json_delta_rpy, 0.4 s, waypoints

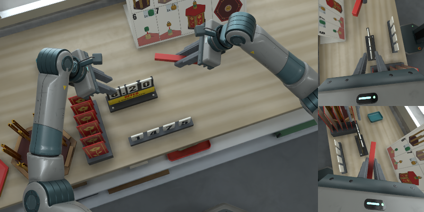R 687 -44 991, 28 50 -82, 87 -49 0, 18. L 699 187 982, -4 -43 -90, -100 8 0, 30. Camera 203 231 2132, 31 -13 -94, -40 -92 0

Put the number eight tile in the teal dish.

{"right": {"position": {"x": 0.2, "y": 0.7, "z": -1.1}, "grip": 0.00}, "left": {"position": {"x": 0.9, "y": -6.0, "z": -47.5}, "rotation": {"roll": 0.3, "pitch": -0.5, "yaw": 0.0}}}
